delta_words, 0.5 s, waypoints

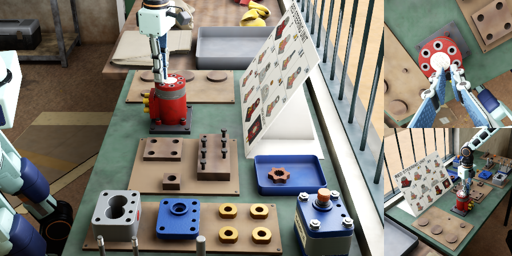R -95 559 1156, 0 100 1, -34 0 -94, 12. Base. Camera 1527, -1 53 85, 100 2 0

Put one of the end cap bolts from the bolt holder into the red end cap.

R right 0 cw 11 open 15 B500500500
